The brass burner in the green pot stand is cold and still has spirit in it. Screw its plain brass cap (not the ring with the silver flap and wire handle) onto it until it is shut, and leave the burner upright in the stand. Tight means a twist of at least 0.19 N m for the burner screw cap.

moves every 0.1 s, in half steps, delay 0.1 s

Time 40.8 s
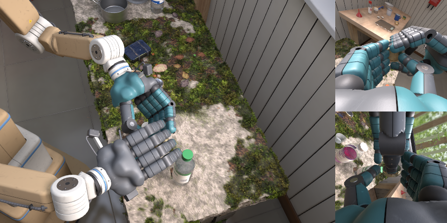C559 R506699343568534565550414493062t500455681i543543684m514543684r486543684l457543684e380689321 L506698352554537424432465435024t500535681i543485684m514484684r486485684l457485684e404703443

R466480469m500508500r500508500
R446472454i500505500l500505500 L495496498
R433466439 L486494511
R424460430 L475488535
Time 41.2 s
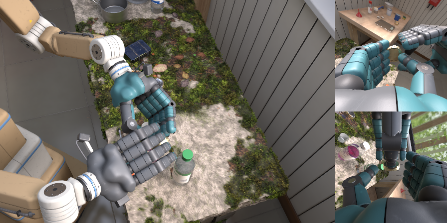C559 R499695337568535564550414493077t500447681i543550684m514550684r486550684l457550684e376692318 L506698352553537424432465435024t500535681i543485684m514484684r486485684l457485684e404703443

R424458430 L469494567506500501500
R428462437 L467508597517502506500
R443470450 L470522614526504510500
R461478465 L475530623535506514500
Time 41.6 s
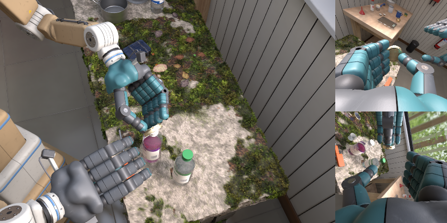C559 R484687323569535564550414493079t500446681i543551684m514551684r486551684l457551684e365695306 L500698366553542426432468434024t500535681i543485684m514485684r486485684l457485684e402700460

R479488479 L478536622541508516500
R490494489 L478536622543508517500
L477534619541510516500
L476536621542510519500
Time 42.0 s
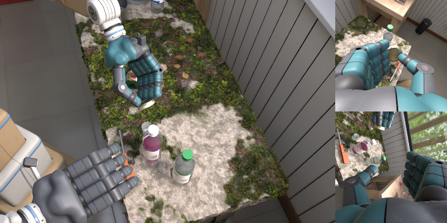C559 R478685318568535564550414493079t500446681i543551684m514551684r486551684l457551684e361695300 L495707395542569441431482430024t500535681i543485684m514485684r486485684l457485684e410678494

L476536621542510519500
L478534622539510520500
L478534622539512520500
L478536622539512520500
